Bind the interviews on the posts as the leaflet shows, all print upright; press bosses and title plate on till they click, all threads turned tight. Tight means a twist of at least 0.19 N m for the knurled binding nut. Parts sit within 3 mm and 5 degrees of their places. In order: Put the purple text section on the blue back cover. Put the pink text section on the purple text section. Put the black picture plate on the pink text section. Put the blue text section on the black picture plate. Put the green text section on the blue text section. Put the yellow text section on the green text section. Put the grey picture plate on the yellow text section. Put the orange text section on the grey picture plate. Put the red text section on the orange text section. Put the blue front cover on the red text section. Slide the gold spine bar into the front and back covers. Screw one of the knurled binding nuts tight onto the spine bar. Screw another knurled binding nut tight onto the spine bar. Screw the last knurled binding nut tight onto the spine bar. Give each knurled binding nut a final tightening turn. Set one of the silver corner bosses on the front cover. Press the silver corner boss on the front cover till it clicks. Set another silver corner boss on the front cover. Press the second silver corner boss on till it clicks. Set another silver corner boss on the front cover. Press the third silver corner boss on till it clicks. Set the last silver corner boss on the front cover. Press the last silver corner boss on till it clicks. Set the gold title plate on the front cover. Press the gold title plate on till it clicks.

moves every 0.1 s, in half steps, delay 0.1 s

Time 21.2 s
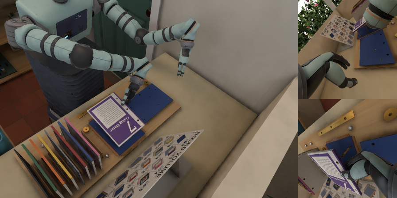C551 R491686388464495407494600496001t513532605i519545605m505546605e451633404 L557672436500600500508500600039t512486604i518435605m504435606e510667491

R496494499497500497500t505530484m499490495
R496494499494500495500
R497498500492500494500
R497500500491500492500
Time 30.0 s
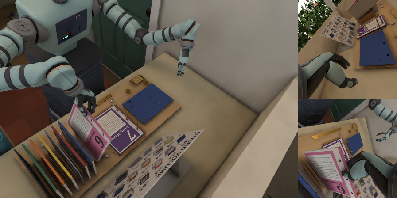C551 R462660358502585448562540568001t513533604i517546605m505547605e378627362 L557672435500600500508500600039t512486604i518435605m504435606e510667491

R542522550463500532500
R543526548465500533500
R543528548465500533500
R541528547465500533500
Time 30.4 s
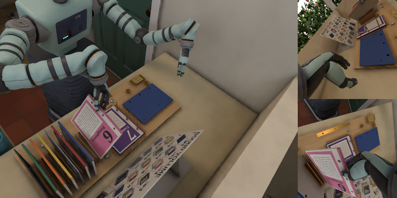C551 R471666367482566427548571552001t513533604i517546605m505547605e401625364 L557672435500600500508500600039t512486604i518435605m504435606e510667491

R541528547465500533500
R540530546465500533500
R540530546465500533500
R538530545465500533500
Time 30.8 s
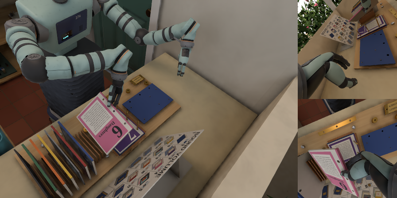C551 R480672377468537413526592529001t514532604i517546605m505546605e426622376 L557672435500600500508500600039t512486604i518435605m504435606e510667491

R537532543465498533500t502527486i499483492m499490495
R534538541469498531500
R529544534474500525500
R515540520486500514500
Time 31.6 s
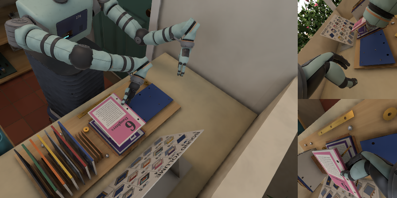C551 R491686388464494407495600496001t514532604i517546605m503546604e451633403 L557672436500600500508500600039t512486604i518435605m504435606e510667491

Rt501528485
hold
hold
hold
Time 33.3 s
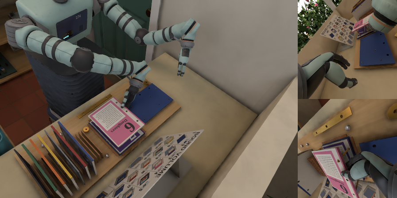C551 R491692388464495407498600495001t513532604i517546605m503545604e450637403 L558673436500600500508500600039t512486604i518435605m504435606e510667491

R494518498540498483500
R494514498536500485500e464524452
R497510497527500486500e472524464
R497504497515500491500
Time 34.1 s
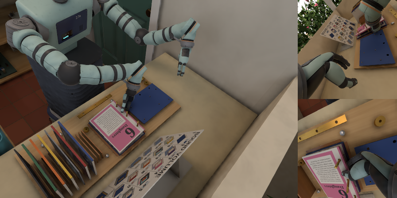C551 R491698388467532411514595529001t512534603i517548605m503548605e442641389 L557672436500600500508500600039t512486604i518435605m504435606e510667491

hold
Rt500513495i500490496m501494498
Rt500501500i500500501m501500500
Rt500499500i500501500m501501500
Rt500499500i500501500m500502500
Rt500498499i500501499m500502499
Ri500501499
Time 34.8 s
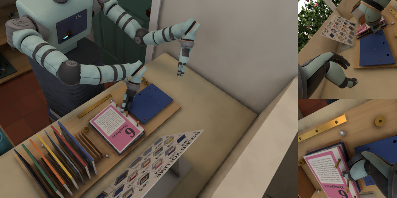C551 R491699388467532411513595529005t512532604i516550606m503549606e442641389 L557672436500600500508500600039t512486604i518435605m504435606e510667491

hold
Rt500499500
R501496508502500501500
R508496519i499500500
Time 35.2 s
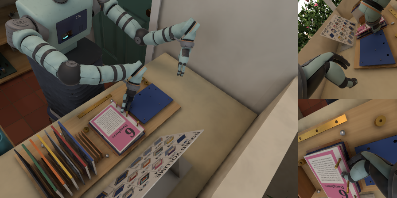C551 R491699388467532411514595529008t511531603i516552605m502551605e442641389 L557672435500600500508500600039t512486604i518435605m504435606e510667491

R514484524503500497500
R515464523505500494500
R508432512513500487500i500499500
R500396497522502477500i501498500
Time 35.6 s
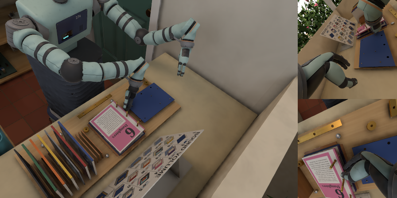C551 R494695392467535412515594532009t511530603i515552605m502551605e444639392 L557673436500600500508500600039t512486604i518435605m504435606e510667491

R478386474532502467500t501499501
R448398447543502458500i502499500m501499500
R427416425547502453500t501499501
R415434414547504453500
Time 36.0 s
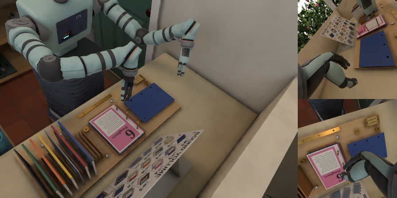C551 R490674387478562424536577552009t512530604i517550605m503551605e427628376 L558672436500600500508500600039t512486604i518435605m504435606e510667491

R410446411548504454500t500499500
R407450408548502454500e330528464
R404458406542502459500e340522487
R401468403535502467500
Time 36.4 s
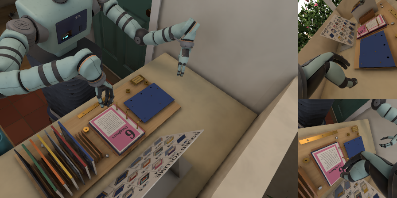C551 R472663369505588453558536573009t512529604i518550605m503550605e389631361 L557672435500600500508500600039t512486604i518435605m504435606e510667491

R401482403527502473500
R401494403519502480500
R401500403516502484500
R403500404515502489500
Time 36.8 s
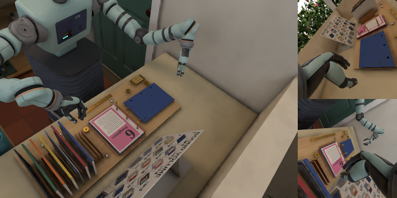C551 R451659348525593472563506577009t512528604i518550605m503550605e361631364 L557672435500600500508500600039t512486604i518435605m504435606e510667491

R404500406513500487500
R409500409513500487500e501552496
R411504413512502489500e527590483
R411520416510502490500e549588481
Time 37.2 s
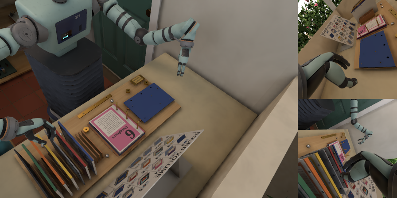C551 R432658327535592483563490577009t512528604i518550605m503550605e355633366 L557672435500600500508500600039t512486604i518435605m504435606e510667491

R427534432509502492500e558558483
R458546466507500498500e543538492
R485540493e524528496
R496520502
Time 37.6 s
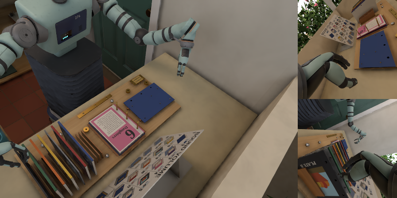C551 R417665312542590490562480575009t512528604i518550605m503550605e363647363 L557672435500600500508500600039t512486604i518435605m504435606e510667491

hold
hold
hold
hold
hold
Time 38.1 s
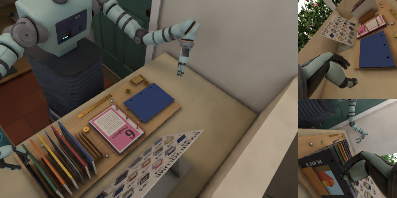C551 R416668312541591489563481575009t512528604i518550605m503550605e364649363 L557672435500600500508500600039t512486604i518435605m504435606e510667491

R501496506
R502496507
R502496507
hold
hold
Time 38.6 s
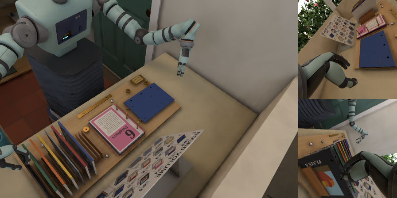C551 R417668312541591489563481575009t512528604i518550605m503550605e364649364 L557672435500600500508500600039t512486604i518435605m504435606e510667491

R499508507
R499522507498502499500
R498526506
R498522506
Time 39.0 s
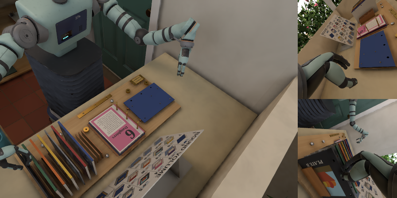C551 R417671313541591489563481575009t512528604i518550605m503550605e363651364 L557672435500600500508500600039t512486604i518435605m504435606e510667491

R499512504
hold
hold
hold
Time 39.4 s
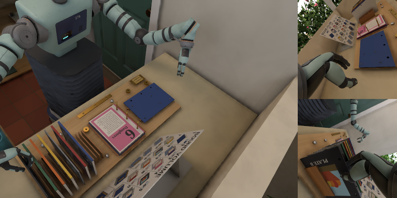C551 R417675313541591489563481575009t512528604i518550605m503550605e362653365 L557672435500600500508500600039t512486604i518435605m504435606e510667491

Rt500504500i500495500m500495500
hold
Rt500504500i500494500m500495500
Rt500504500i500494500m500499500
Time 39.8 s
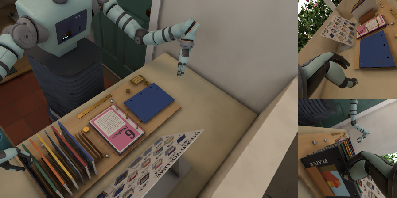C551 R417675313541591489563481575004t512531604i518547606m503547605e362653364 L557672435500600500508500600039t512486604i518435605m504435606e510667491

R499486504496502505500t501507498i500494498m500497499
R501470506486508514500t504525487i499483491m501491495
R501444506484508516500t507539473i497473482m501485491
R499414507492504509500t508542468i498471479m501484490
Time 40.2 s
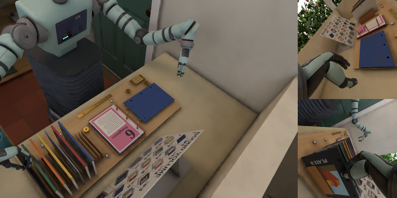C551 R417672312536592483566488574000t513533604i518544606m504545605e360652365 L557672435500600500508500600039t512486604i518435605m504435606e510667491

R501394506497502503500i499470479m500483490
R499388504
R502388507497500500500
R511392515495500503500
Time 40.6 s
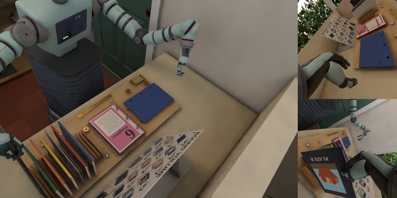C551 R417651313531593479568493573000t513535603i517544605m504545605e362639363 L557672435500600500508500600039t512486604i518435605m504435606e510667491

R530414535485500511500
R556456564474502522500
R575488582466502529500
R579504586464500528500
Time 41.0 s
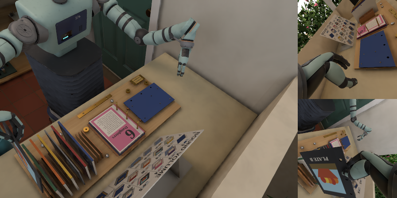C551 R424635320522592468568509573000t513535603i517544605m504545605e365630363 L557672435500600500508500600039t512486604i518435605m504435606e510667491

R582514586464498528500
R581520585466498529500
R581522585466500529500e574504489
R581524585466500529500
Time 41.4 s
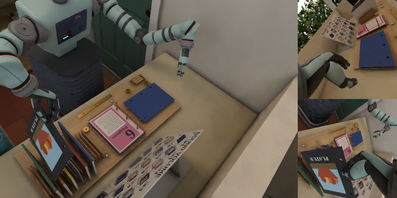C551 R441637337501583444562544565000t513535603i517544605m504545605e371630362 L557672435500600500508500600039t512486604i518435605m504435606e510667491

R581528585466498529500
R578530582467498527500
R576534581466500526500
R575538582467500527500t507540470m500483489e614466529
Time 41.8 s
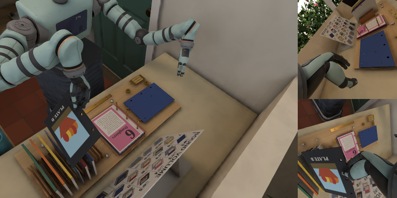C551 R458644354484563424549572549000t513535603i517544605m504545605e391627362 L557672435500600500508500600039t512486604i518435605m504435606e510667491

R570544578467500527500e610464539
R565556572470500524500e610472549
R560568565472498524500e608494555
R555576559477498522500
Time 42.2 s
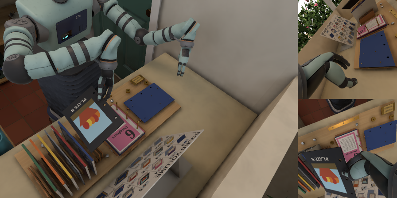C551 R474654370473537411532591528000t513535603i517544605m504544605e415619371 L557672435500600500508500600039t512486604i518435605m504435606e510667491

R552582556478500521500
R549586556478500521500e597538577
R545580550480498518500
R534572538484498513500
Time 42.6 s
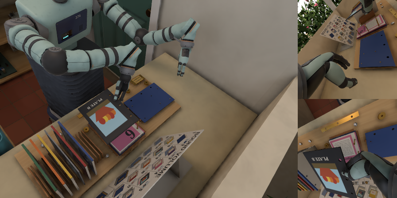C551 R486671383468514406516598509000t513535603i517544605m504544605e438623387 L557673435500600500508500600039t512486604i518435605m504435606e509667491

R518560525491498508500
R504546511
R496528502
R494512501502500501500
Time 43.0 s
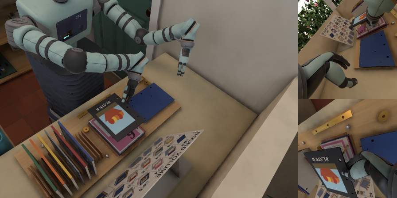C551 R492684388468503405509600500000t513535603i517544605m504544605e447633396 L558672436500600500508500600039t512486604i518435605m504435606e510667491

hold
hold
hold
R497496500
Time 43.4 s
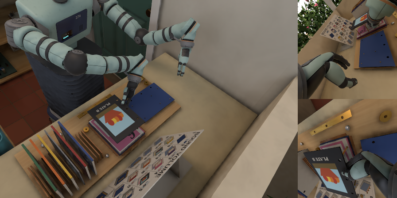C551 R491686389468503405508600501000t513535603i517544605m504544605e447634396 L557672436500600500508500600039t512486604i518435605m504435606e510667491

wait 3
R496496499
R494496498
hold
hold
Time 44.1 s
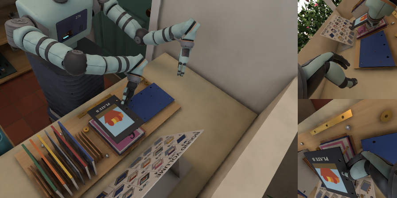C551 R491686388468503405508600501000t513535603i517544605m504544605e446634396 L557672436500600500508500600039t512486604i518435605m504435606e510667491

hold
R497504500509494502500
R497510500516490506500
R496514499512494505500
R496518499508498499500
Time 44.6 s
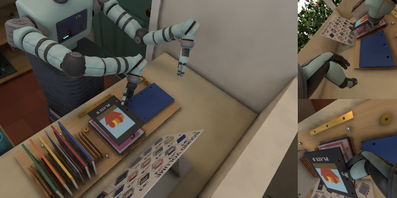C551 R491688388472509405506600508000t513535603i517544605m504544605e445636394 L557672436500600500508500600039t512486604i518435605m504435606e510667491

R496520502519498495500
R497522500532498490500
R497524497541500485500e462544458
R494522498544500484500
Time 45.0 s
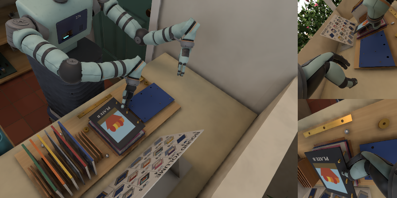C551 R491693388474525407509597523000t513534603i517544605m504544605e442641389 L558672436500600500508500600039t512486604i518435605m504435606e510667491

R495518496540500486500
R497514497533500488500t505539470i497470480
R496508499519500492500
Rt506538471m501482488
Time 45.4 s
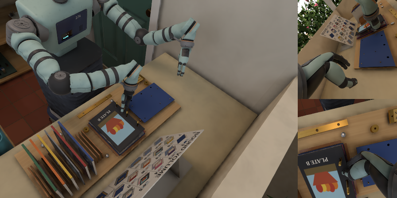C551 R491699388478554419519584551000t513535603i518545605m504545605e433648381 L557672435500600500508500600039t512486604i518435605m504435606e510667491

hold
hold
Rt502522489i498483492m501490495
Rt500501500i500499500m501500500
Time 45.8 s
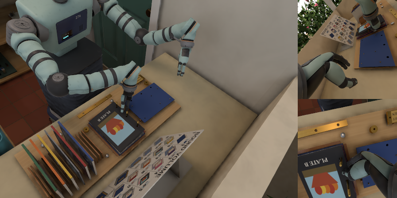C551 R491700388478555420519583552000t513536603i518545605m503545605e433648381 L557672436500600500508500600039t512486604i518435605m504435606e510667491

Rt500499500i500501500m500501500
Rt500499500i499501500m500502500
Rt500499499i499501499m500502499
Rt500498499i500501499m500502499
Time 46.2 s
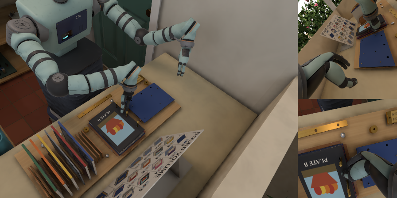C551 R491700388478556420519583552002t513533603i518548606m504547606e432648381 L557672436500600500508500600039t512486604i518435605m504435606e510667491

Rt500498499i500502499m500503499
Rt500498500m500502500
R502496507t500499500i500502500m500501500
R509496518
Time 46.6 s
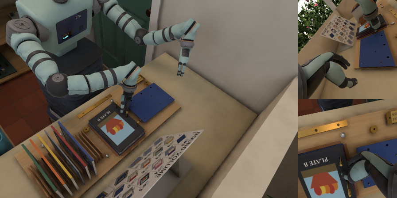C551 R491700388478556420519583553007t513531602i518550605m504550605e432649380 L557672435500600500508500600039t512486604i518435605m504435606e510667491

R514488524501500498500
R514474524503500497500i500499500
R510448516506502492500
R506414505510504488500t500499501
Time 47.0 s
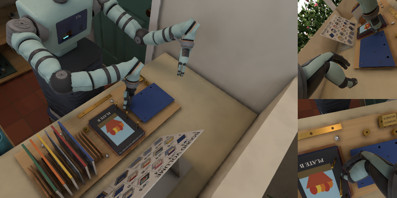C551 R494696393479558421521582554007t513531602i518551605m504550605e435647383 L557673436500600500508500600039t512486604i518435605m504435606e510667491

R490392487517506480500
R467392465524508473500t500498502
R445406441530508467500e404484434
R427426425532510464500
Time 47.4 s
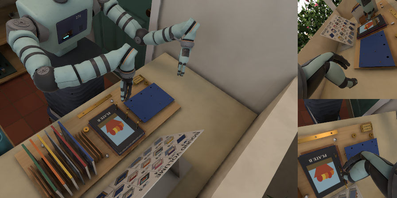C551 R491675388487572432537567564008t513529604i518550605m504550605e427636375 L557672436500600500508500600039t512486604i518435605m504435606e510667491

R417442416534512465500
R412450415534510465500
R411456413532510464500
R412464412530510467500
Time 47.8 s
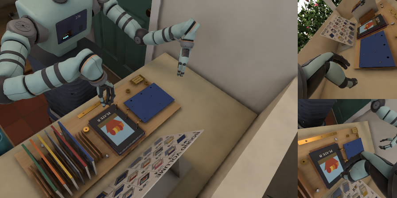C551 R473663370505588453556536574009t513529605i518550605m504550605e396637362 L557672435500600500508500600039t512486604i518435605m504435606e510667491

R410476411530510470500
R408490411527508473500e388512514
R414506416522506477500
R423524426518506481500
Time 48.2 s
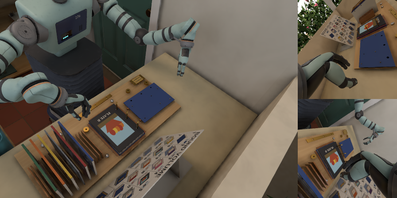C551 R454659351524593472566506575009t513529605i518550605m504550605e367639362 L557672435500600500508500600039t512486604i518435605m504435606e510667491

R445536447513506487500
R473540476505504494500
R491532495501500498500
hold
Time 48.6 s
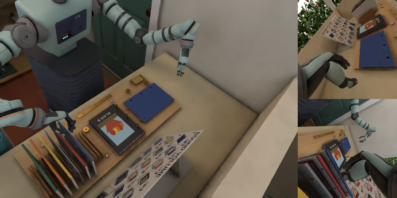C551 R445667341532592479568493573009t513529605i518550605m504550605e355642366 L557672435500600500508500600039t512486604i518435605m504435606e510667491

R497502503
R497498503
hold
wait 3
R501496506
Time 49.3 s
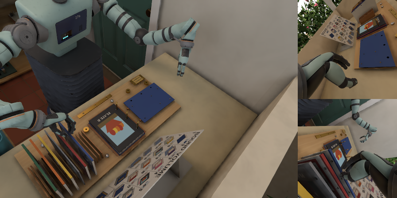C551 R445668341532592479568494573009t513529605i518550605m504550605e355643366 L557672435500600500508500600039t512486604i518435605m504435606e510667491

R502496507
hold
hold
hold
R497510503500502500500
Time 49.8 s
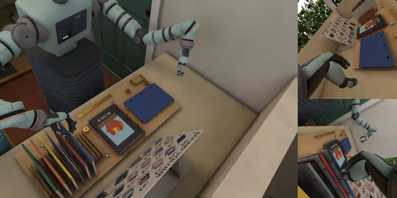C551 R446668342532592479568494573009t513529605i518550605m504550605e355643366 L557672435500600500508500600039t512486604i518435605m504435606e510667491

R497522503
R499524504
R500522503
R500512503
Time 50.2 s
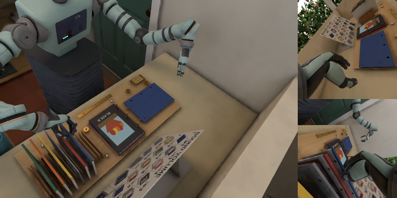C551 R445673342531593479568494573009t513529605i518550605m504550605e355645366 L557672435500600500508500600039t512486604i518435605m504435606e510667491

hold
R497498503
hold
Rt500502500i500498500m499497500
Rt500504500i500495500m499495500
